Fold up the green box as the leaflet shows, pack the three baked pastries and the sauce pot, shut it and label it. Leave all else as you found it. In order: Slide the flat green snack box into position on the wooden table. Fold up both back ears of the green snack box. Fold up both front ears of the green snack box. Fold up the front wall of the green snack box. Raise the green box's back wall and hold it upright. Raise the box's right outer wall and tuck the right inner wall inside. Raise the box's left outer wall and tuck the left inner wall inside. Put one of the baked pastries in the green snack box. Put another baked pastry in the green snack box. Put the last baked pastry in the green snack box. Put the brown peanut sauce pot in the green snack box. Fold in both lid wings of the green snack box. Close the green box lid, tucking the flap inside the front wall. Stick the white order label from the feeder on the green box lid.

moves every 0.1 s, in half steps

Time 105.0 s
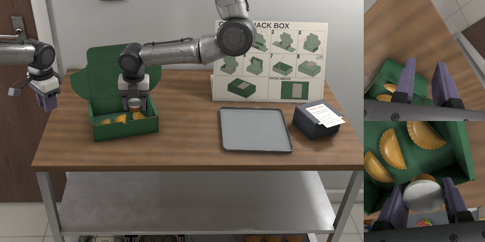C537 R466700534499600500600501502048e541625517 L401688516500600500430500572026e367600455

R498524504
R499544506
R500560504
R500560502
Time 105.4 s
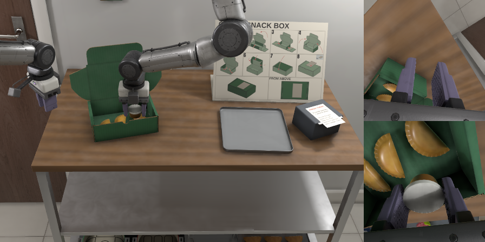C537 R466708535499600500600501502048e538627519 L401688516500600500430500572026e367600455

R500552502
R500542500e481510514
R500534498e485508514
R500522500
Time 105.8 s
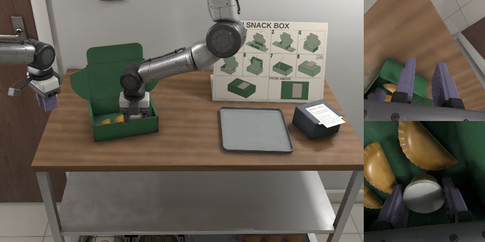C537 R466718535499600500600501502048e534629521 L401688516500600500430500572026e367600455

R500514500500500500500
R500506500
hold
R500500500
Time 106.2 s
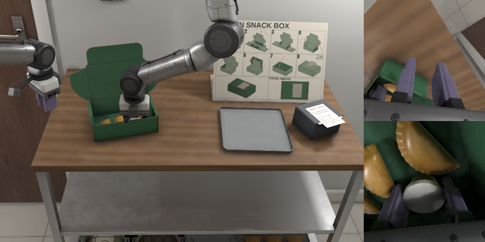C537 R466720535499600500600501502048e533629522 L401688516500600500430500572026e367600455

hold
R500500500500500500508
hold
hold
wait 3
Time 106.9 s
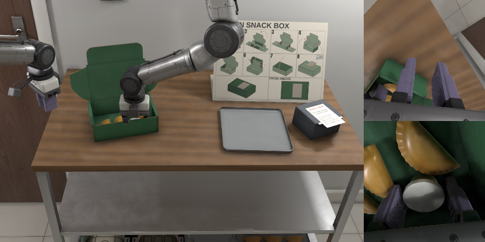C537 R465720535499600500600501502056e533629522 L401688516500600500430500572026e367600455

hold
hold
R500486500 L500498502500502498500
R500470500 L503498506
R500446500 L503496512502506498500
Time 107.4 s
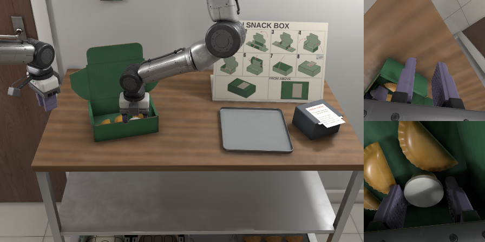C537 R465717535499600500600501502056e535629521 L401688517500600500431500572026e366600455

R502426500 L508492517504508498500
R502414500500498500500e533486487 L506488523504510496500
R504414502500494500500e531488493 L509488527503512494500
R513426509502482502500e539490506 L510484535503516492500
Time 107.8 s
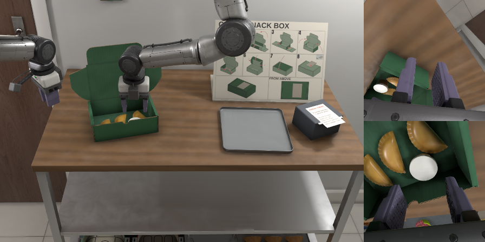C537 R466700535499600500600501504056e541626518 L402686522504600503436500577026e364602458

R523440512504468504500e549490523 L514482539503518492500
R536452518507450505500 L515480545505520491500
R545458524507438507500 L515480545505520489500
R551458529507430509500 L512482543505518489500
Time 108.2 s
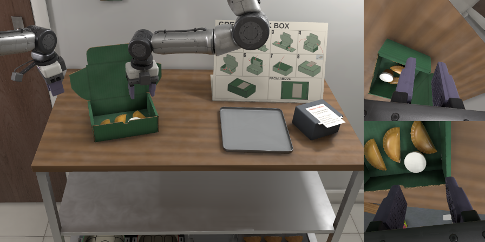C537 R473689538495600503593504537056e554623526 L405682531511599505448502586026e360606464

R553458529507426509500 L514482539505518491500
R553458527507426509500 L514484535505516493500
R553458527507426509500e572458591 L509484533505516493500
R548460533507426509500 L509486531503514492500
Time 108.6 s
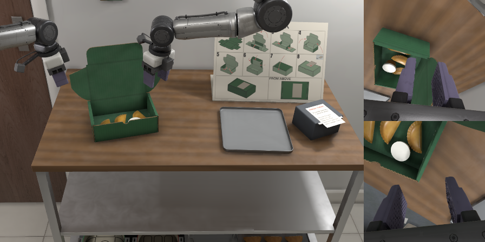C537 R484679544486599503560506580056e571616544 L408678538517598507460501591026e356609470

R540466540507428509500 L509488529503512494500
R525476552507430509500 L507488525504510496500
R512486561507432509500 L508490521504510496500
R497494567505438508500 L506492517502508496500
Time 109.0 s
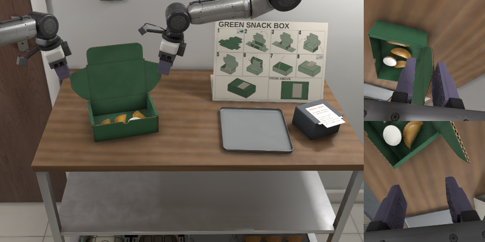C537 R490674553479598499517504598056e579607562 L409676543521597507466500594026e354611475

R491500565505448506500 L503492514502508496500
R488502558505458506500 L503494512
R490502543503468506500 L503496510500504498500
R495500529502478504500 L503498506500504498500
